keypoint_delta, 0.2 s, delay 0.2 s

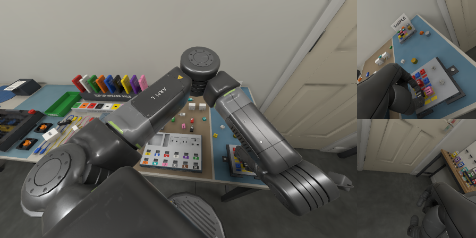R 551 377 -105, 0 100 0, 75 0 66, 10, tips 18 29 107, 18 65 108, 7 43 74, -10 40 66, -21 39 59. L 211 443 144, -1 100 0, -9 0 -100, 4, tips 15 -33 124, 16 -60 126, 7 -44 67, -10 -42 59, -22 -40 53. Base. Head 37 46. Camera 500, -6 77 63, 100 7 0

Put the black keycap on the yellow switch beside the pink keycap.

R500500500497500497503500503t500500500i500500500m500500500r500500500l500500500 L500502501501501505501501496t501494499i501506498m500500500r501501501l500500500 B500500500
